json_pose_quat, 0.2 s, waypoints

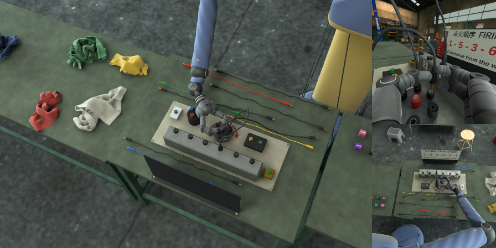R 789 -429 981, 56 82 -10, 83 -56 5, 6, tips 0 -16 158, 15 13 161, -15 14 160. Base. Camera 1500 -17 2623, -36 -31 -88, -51 86 -9
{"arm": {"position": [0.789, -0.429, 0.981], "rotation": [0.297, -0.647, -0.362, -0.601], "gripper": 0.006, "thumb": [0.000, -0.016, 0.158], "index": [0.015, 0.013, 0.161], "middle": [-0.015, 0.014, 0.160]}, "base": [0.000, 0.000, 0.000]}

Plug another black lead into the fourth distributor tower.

{"arm": {"position": [0.791, -0.428, 0.981], "rotation": [0.294, -0.650, -0.361, -0.601], "gripper": 0.000, "thumb": [0.000, -0.007, 0.153], "index": [0.015, 0.005, 0.156], "middle": [-0.015, 0.006, 0.156]}}
